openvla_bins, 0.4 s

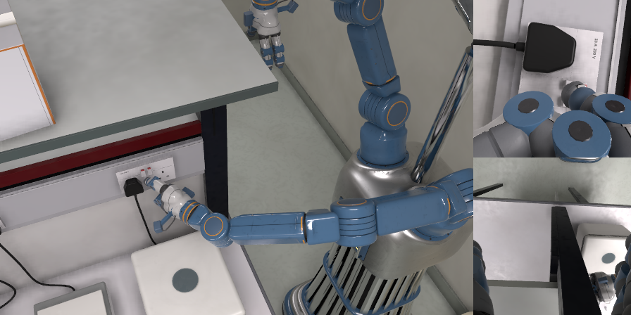R 64 -283 1189, 0 66 75, 36 70 -61, 115, tips 0 -72 116, 15 70 117, -15 70 117. L -211 79 1212, -77 -43 47, -16 -58 -80, 0, tips 0 20 119, 15 11 51, -15 12 50. Camera 2248, 0 -66 -75

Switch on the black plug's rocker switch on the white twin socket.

128 128 128 128 128 128 255 128 128 128 128 128 128 128 128 128 122 124 137 128 128 128 4 128 128 128 128 128 128 128 128 128
